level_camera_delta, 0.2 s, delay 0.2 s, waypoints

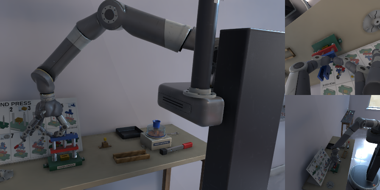R -389 410 959, 6 99 8, -100 6 4, 7, tips 0 -18 158, 30 120 161, 0 12 161, -30 118 163. Base. Camera 558, 1 20 98, 100 -5 0

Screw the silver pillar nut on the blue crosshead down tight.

R501500502506590507493t500504498i500494505m500489494r500501499 B500500500
